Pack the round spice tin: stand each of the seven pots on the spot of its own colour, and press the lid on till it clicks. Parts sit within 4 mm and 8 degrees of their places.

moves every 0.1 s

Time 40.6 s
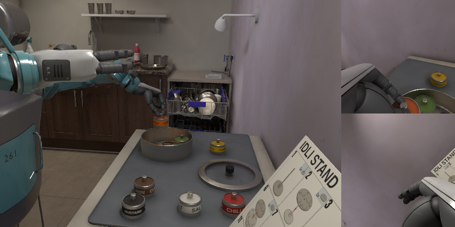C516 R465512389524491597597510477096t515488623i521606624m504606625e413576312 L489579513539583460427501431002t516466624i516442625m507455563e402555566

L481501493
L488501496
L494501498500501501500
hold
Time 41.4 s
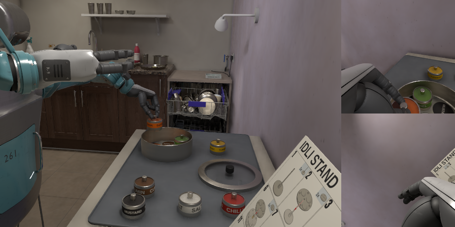C516 R465512389524491597597510477096t515488623i521606624m504606625e413576312 L485582512537583459426500433002t516466624i516442625m507455563e398552567

L500527500
L500531500
L500530500
L500526500
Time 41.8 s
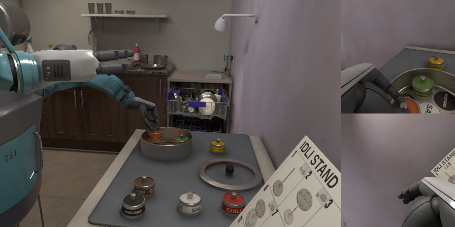C516 R465512389524491597597510477096t515488623i521606624m504606625e413576312 L485594512537583459426500433002t516466624i516442625m507455563e397553568

L499518500
L499512500t501492498i501508498
L500507500t500497499i500503499
Lt500501500i500499500
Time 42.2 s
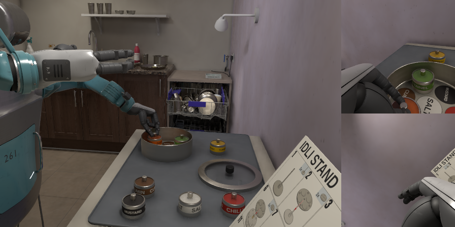C516 R465512389524491597597510477096t515488623i521606624m504606625e413575312 L485598512537583459426500433003t516466624i516442625m507455563e397554567

Lt500501500
L500501500500500500500t500502500i500498500
Lt500503500i500498500
Lt500503500i500497500
L500499500i500498500
L499489502t499506500i499495500m500501504
L499477503t499506500
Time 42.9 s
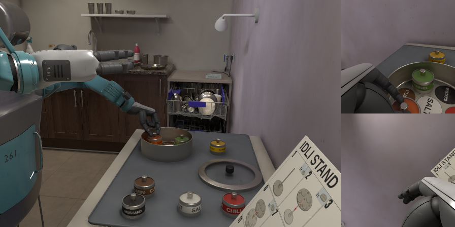C516 R465512389524491597597510477096t515488623i521606624m504606625e413576312 L485597512537583458426500433010t516471624i516437625m507455564e397553568

L507468503500501499500t499503500m500501508
L519467503500503499500i500498500m500500505
L535478502499506500500t500499500m500499504
L547492500498509499500m499500502
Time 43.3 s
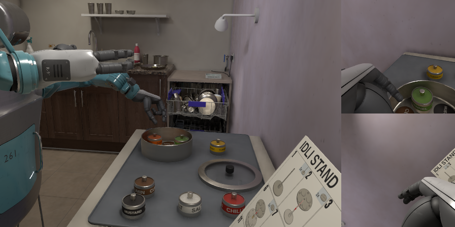C516 R465512389524491597597510477096t515488623i521606624m504606625e413576312 L492585513536583456423500436014t515474624i515433625m507456571e401555567

L554500498498510499500m499500502e537525486
L554501498499509498500m500500502e539522482
L554501498499508498500m500500502
L554502498498508498500
